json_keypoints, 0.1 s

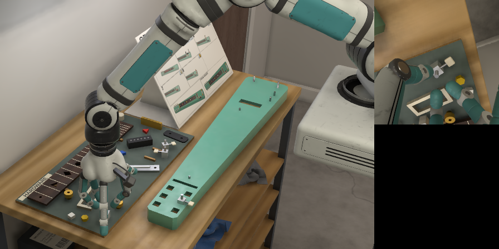R 557 340 61, 0 0 -100, 97 24 0, 25, tips 0 -20 146, 112 -37 129, 12 17 147, -12 17 147, -113 -36 129. Base. Camera -56 1243 976, 35 -77 -54, -90 -44 4
{"arm": {"points": [556.3, 340.4, 181.5, 534.8, 334.9, 61.4, 578.7, 345.7, 61.6], "thumb": [0.0, -20.4, 146.2], "index": [112.4, -36.5, 129.3], "middle": [12.2, 17.0, 146.7], "ring": [-12.2, 16.5, 146.9], "little": [-112.6, -36.5, 129.4]}, "base": [0.0, 0.0, 0.000]}

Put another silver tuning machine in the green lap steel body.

{"arm": {"points": [556.3, 340.2, 180.3, 534.7, 334.8, 60.2, 578.9, 345.6, 60.4], "thumb": [0.0, -20.3, 146.2], "index": [112.4, -36.4, 129.4], "middle": [12.2, 17.2, 146.7], "ring": [-12.2, 16.7, 146.9], "little": [-113.1, -36.3, 129.0]}}
